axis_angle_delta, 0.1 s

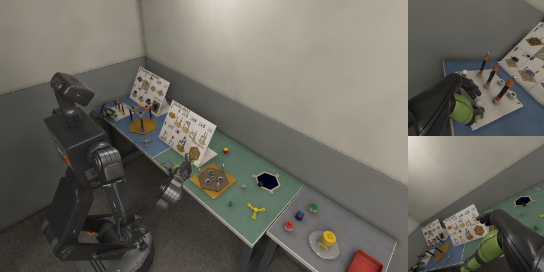R 276 -380 377, 23 92 -31, 97 -25 0, 96, tips 15 -12 123, 21 106 124, 4 106 125, -13 107 122, -28 104 102. L 459 623 42, 77 -7 -63, -9 -100 0, 25, tips 15 -27 124, 24 -66 125, 6 -67 125, -10 -40 66, -21 -39 60. Base. Camera -196 -995 1141, 57 54 -63, 71 -70 4

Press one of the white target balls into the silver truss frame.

right position: 0.0 0.0 0.0; rotation: -0.91 0.42 -0.04 0.1; thumb: 0.0 0.0 0.0; index: 0.0 0.0 0.0; ring: 0.0 0.0 0.0
left gripper: 1.8; thumb: 0.0 -0.2 0.0; index: 0.0 0.5 0.0; middle: 0.0 0.4 0.0; ring: 0.0 0.0 -0.1; little: 0.0 -0.1 -0.1
base: 0.0 0.0 0.0
